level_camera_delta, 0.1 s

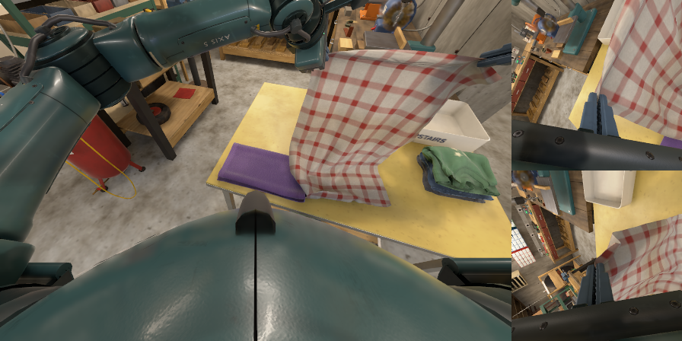R 438 141 358, -7 60 79, -2 80 -61, 2. L 159 173 459, 55 56 62, 0 74 -67, 3. Base. Head 0 54. Camera 1324, 0 81 58, 100 0 0

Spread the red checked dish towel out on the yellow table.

R504526524498503496498 L501528523503497505502 B500500500 E500500
